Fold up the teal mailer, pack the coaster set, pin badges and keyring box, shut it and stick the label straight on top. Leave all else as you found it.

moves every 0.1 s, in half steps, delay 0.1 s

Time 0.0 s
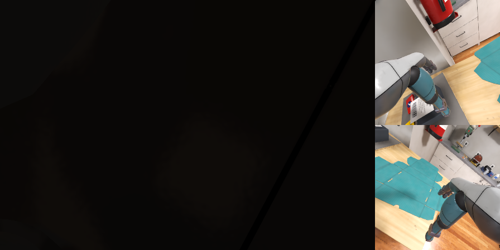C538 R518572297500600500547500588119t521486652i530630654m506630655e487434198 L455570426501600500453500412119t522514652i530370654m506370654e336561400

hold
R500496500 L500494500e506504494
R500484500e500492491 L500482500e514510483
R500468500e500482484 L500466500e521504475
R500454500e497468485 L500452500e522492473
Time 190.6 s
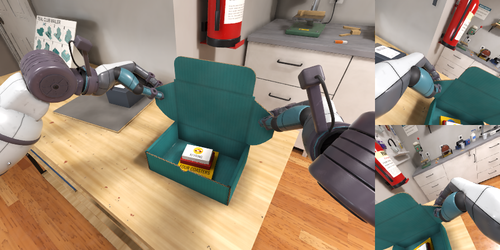C538 R543565336461558572588500548000t521549652i529566654m506569655e579530177 L479565372582557508509500400000t521452651i529433653m506432655e355589280

R464504498500558500500 L516502468500438500500e585520455
R463504500500554500500 L519500472500442500500e576510481
R465504502500544500500 L518500476500454500500e561502501
R472504504498530501500 L517500481500468500500e541498513
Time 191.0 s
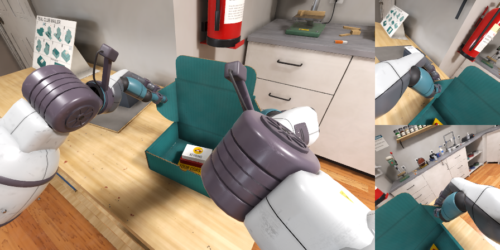C538 R538564335493557582600500509000t521549652i529566655m506568654e567552188 L481565367571557541550500413000t522452651i529432653m506433654e372594268

R483504505498516501500 L511500488500482500500t501495499i501502499m500506497e523498514
hold
Li500503499
R496504501 Lt500494499
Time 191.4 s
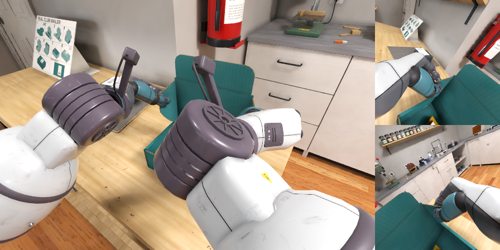C538 R535564335505557582600500494000t521548652i529567655m506568654e560560196 L483565364564557552563500422000t522453652i530432653m506434654e377594270

hold
R497504503500500500500
R496506499t501505498i500495498m500498499 L501502498498500501500t500496499i500502499m500503498
R492512494t500501500i500499500m500499500 L500508492t500499500i500501500m500501500e490498509
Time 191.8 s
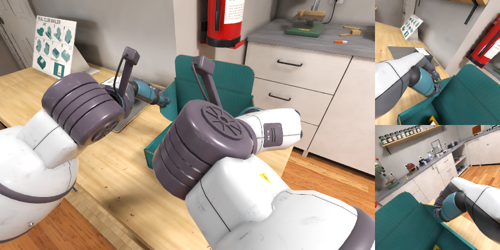C538 R535564335505557582600500494000t521548652i529567655m506568654e560560196 L483565364564557552563500422000t522453652i529432653m506434654e377594270

R487516491498498501500t500499500i500501500m500501500 L500512485498504501500t500501500i500499500m500499500e479496512
R482514495498492501500 L504510484498508501500e474496511
R479504500500486500500t500499500i500501500m500501500 L508504485498514501500t500501500i500499500m500499500
R479502500500478500500m500501500 L512500482500522500500t500502500i500499500m500499500
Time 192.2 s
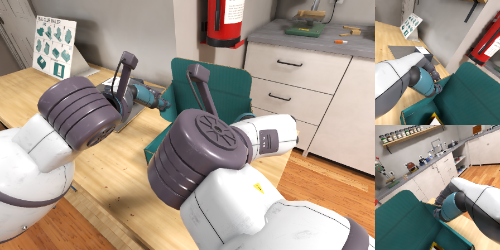C538 R533566334503558582600500496002t521547652i529569655m506569654e560561194 L483566362565558550561500421002t522453653i529430653m506433654e374594271

R479502498500470500500t500496500i500502499m500504500 L511502480500530500500t500505500i500497500m500496500
R478500496500462500500t500491500i500508498m500508500 L509500481500538500500t500510500i500493500m500489500
R481500497500456500500t500486500i500512498m500511500e551434452 L508502483500544500500t500515500i500489499m500487500e418474548
R487500498500452500500t500482500i500512497m500512500e555420453 L507502488498548501500t499518500i500487499m500486500e408464564
